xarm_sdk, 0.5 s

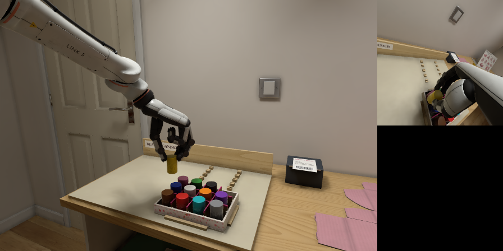R 581 -117 156, 0 0 -100, 71 -71 0, 25, tips 22 41 176, 34 87 178, 8 88 178, -14 58 81, -31 59 73. Base. Camera -26 -471 410, 88 42 -22, 43 -90 -2
arm.set_servo_cartesian([580.7, -116.6, 155.7, 180.0, 0.0, 45.2])
arm.set_gripper_position(154)
arm.move_thumb(21.5, 41.4, 176.2)
arm.move_index(34.0, 87.5, 177.8)
arm.move_middle(8.2, 87.5, 177.6)
arm.move_ring(-14.3, 58.5, 80.9)
arm.move_little(-30.8, 59.0, 73.4)
base.move(0.0, 0.0, 0.0)

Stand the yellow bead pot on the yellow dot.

arm.set_servo_cartesian([590.1, -234.9, 168.9, 179.9, 0.2, 45.1])
arm.set_gripper_position(64)
arm.move_thumb(24.5, 74.2, 164.4)
arm.move_index(31.0, 70.3, 171.8)
arm.move_middle(7.7, 71.0, 170.6)
arm.move_ring(-14.2, 60.4, 79.4)
arm.move_little(-30.7, 59.8, 71.8)
